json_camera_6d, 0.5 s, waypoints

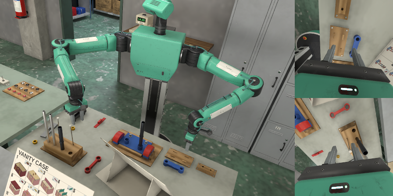R -386 124 1311, -9 83 55, -67 36 -65, 44. L 246 288 1410, -10 83 55, -46 45 -76, 50. Base. Camera 1141, 10 -83 -55
{"right": {"position": [-0.386, 0.124, 1.311], "rotation": [0.736, 0.429, -0.524, -0.671, 0.355, -0.651], "gripper": 0.044}, "left": {"position": [0.246, 0.288, 1.410], "rotation": [0.880, 0.332, -0.339, -0.464, 0.449, -0.764], "gripper": 0.050}, "base": [0.000, 0.000, 0.000]}

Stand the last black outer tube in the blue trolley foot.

{"right": {"position": [-0.484, 0.132, 1.298], "rotation": [0.735, 0.430, -0.524, -0.671, 0.351, -0.653], "gripper": 0.044}, "left": {"position": [0.246, 0.288, 1.410], "rotation": [0.880, 0.332, -0.339, -0.464, 0.449, -0.764], "gripper": 0.050}, "base": [0.000, 0.000, 0.000]}
